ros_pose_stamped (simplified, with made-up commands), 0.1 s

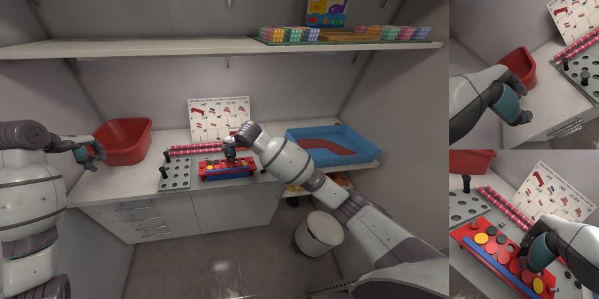R 669 -115 987, -1 2 -100, 98 20 -1, 23, tips 21 35 153, 30 79 154, 6 77 154. L 616 459 1092, -1 0 -100, -100 1 1, 43, tips 21 -26 153, 30 -89 155, 6 -90 154. Base. Head -8 42. Camera 116 -12 1551, 74 -10 -67, -14 -99 0
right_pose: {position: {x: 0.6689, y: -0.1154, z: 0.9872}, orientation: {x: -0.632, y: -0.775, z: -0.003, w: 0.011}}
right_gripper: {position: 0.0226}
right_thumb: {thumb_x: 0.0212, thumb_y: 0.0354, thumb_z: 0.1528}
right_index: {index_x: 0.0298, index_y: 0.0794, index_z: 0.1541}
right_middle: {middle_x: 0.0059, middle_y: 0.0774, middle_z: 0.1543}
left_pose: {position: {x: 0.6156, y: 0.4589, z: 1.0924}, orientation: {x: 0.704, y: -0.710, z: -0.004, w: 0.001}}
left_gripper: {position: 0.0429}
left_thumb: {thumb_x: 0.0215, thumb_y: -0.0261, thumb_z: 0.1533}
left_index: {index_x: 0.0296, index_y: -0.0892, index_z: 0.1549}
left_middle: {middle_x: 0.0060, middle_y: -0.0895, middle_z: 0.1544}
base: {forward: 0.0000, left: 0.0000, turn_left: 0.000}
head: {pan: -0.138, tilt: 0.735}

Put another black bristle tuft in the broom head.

right_pose: {position: {x: 0.6691, y: -0.1155, z: 0.9870}, orientation: {x: -0.632, y: -0.775, z: -0.003, w: 0.011}}
right_gripper: {position: 0.0074}
right_thumb: {thumb_x: 0.0213, thumb_y: 0.0454, thumb_z: 0.1501}
right_index: {index_x: 0.0294, index_y: 0.0735, index_z: 0.1524}
right_middle: {middle_x: 0.0064, middle_y: 0.0742, middle_z: 0.1531}
left_pose: {position: {x: 0.6156, y: 0.4589, z: 1.0915}, orientation: {x: 0.704, y: -0.710, z: -0.004, w: 0.001}}
left_thumb: {thumb_x: 0.0216, thumb_y: -0.0260, thumb_z: 0.1533}
left_index: {index_x: 0.0296, index_y: -0.0894, index_z: 0.1550}
left_middle: {middle_x: 0.0060, middle_y: -0.0895, middle_z: 0.1545}
base: {forward: -0.0001, left: 0.0000, turn_left: 0.000}
